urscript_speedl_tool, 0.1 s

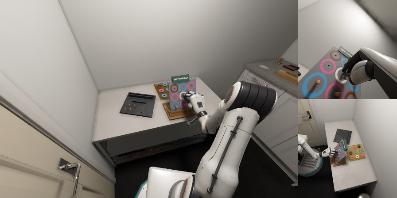R 306 622 652, -17 47 86, -11 -88 46, 0, tips 21 56 177, 34 76 178, 9 74 178, -14 59 85, -30 57 77. Base. Head 8 45. Camera 799, 0 70 71, 100 0 0

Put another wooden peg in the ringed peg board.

speedl(in_tool([0.001, 0.005, 0.019, -0.03, 0.06, 0.04]), a=5)
rq_move(255)
set_thumb([0.000, 0.000, 0.000])
set_index([0.000, 0.000, 0.000])
set_middle([0.000, 0.000, 0.000])
set_ring([0.000, 0.000, 0.000])
set_little([0.000, 0.000, 0.000])
set_base([0.000, 0.000, 0.00])
set_head([0.00, 0.00])
